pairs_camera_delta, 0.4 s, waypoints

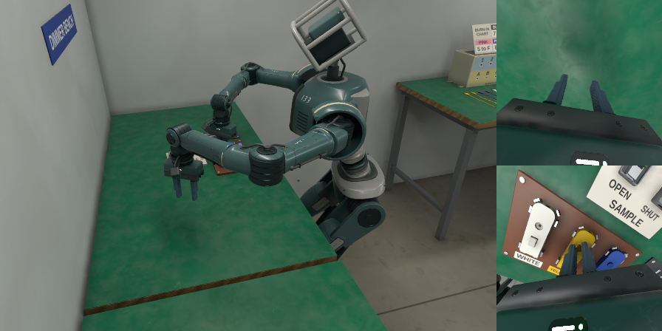R -104 -62 1548, 2 86 51, -86 -24 44, 11. L -193 92 1179, 2 86 50, -95 -14 27, 44. Base. Camera 1560, -2 -86 -50

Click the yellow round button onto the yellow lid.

R: position x=+2 y=+3 z=+3 rotation rx=+0.1 ry=+0.1 rz=-0.1 grip=-3 | L: position x=-1 y=+0 z=+0 rotation rx=+0.0 ry=+0.0 rz=-0.1 | base forward=+0 left=+0 turn_left=+0.0
